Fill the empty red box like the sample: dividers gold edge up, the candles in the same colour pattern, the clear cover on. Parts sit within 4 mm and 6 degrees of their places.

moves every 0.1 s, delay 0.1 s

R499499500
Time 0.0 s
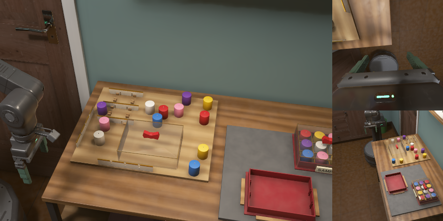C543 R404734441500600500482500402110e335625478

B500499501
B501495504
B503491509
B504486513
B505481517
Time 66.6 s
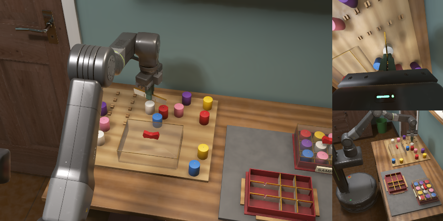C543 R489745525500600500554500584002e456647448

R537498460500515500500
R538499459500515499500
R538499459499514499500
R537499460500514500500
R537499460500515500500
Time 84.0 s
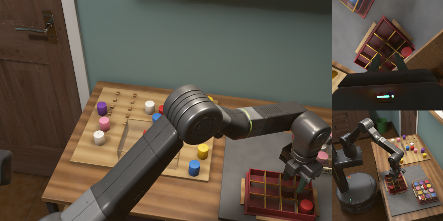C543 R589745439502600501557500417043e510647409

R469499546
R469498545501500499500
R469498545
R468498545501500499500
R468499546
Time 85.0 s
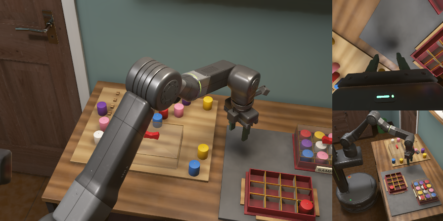C543 R557744488505600503556499417051e489647432

R469498545
R468498545501500499500
R469499546
R469498546502500499500
R469499545
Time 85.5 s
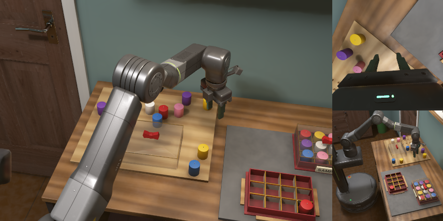C543 R540744514507600504556500417051e480654444

R469498545501499499500
R470499545
R471500543501500499500
R475503537
R479504529
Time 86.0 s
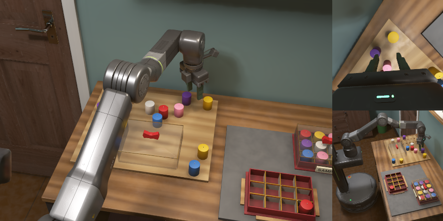C543 R523745540508600505557499418051e472668457

R487506518501500500500
R493506509
R497504503
hold
hold
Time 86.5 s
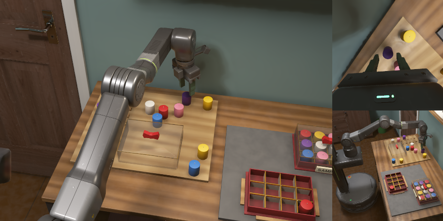C543 R521747544508599506556500417051e470674461

hold
hold
hold
R500499498
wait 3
R499503499
R500509498
R500513498
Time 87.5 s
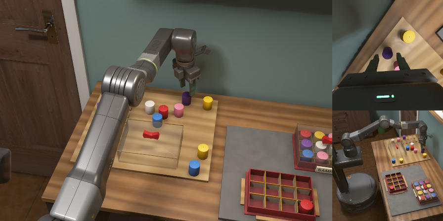C543 R521748543508599506557500417051e471674461

R499515498
R499512499
R499508499
hold
R499500499
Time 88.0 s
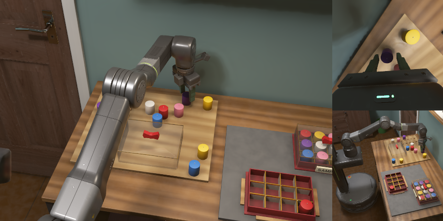C543 R521755543508600506556500417051e471676461

R500499499500500499474
hold
hold
R499499499
hold
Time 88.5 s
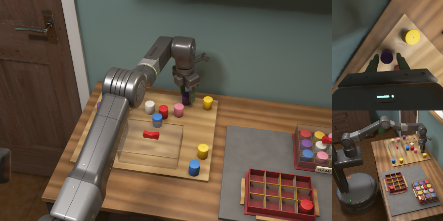C543 R521755543509599506557500417037e471676461

hold
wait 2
R499492499
R500484498
R504474494
R509469486
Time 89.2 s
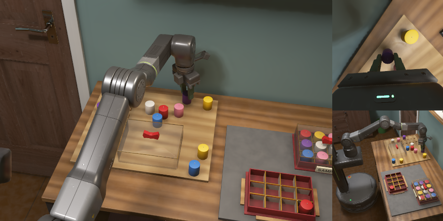C543 R522749542509599506556499417035e471673460

R517472474
R525481464
R530490458
R531496457
R531499457
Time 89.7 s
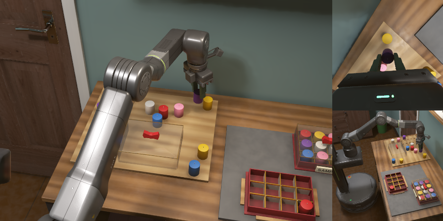C543 R534740526509599506557500418035e477657448

R531499457500500500500
R531498456
R531498456
R531498457
R530499457
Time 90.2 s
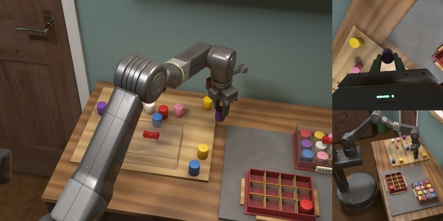C543 R554740499509599506557500418035e486648436

R530499457
R531498457
R531498457
R530499457
R530499457
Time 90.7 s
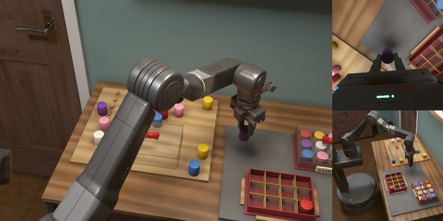C543 R569740478509599506557500418035e495645424

R531498456
R531498456
R530498457
R530499458
R531499457
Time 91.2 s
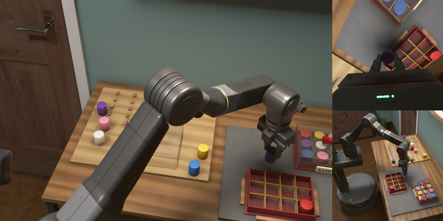C543 R589740452509599506557500418035e505646414

R530500457
R529500459
R524502466
R518504473
R511505483
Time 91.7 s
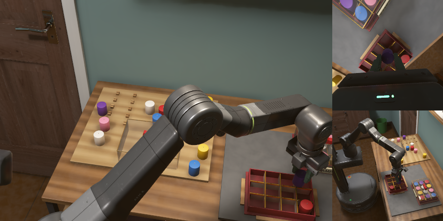C543 R603742432508599506557500418035e514650405

R505505491
R502503496
hold
hold
hold
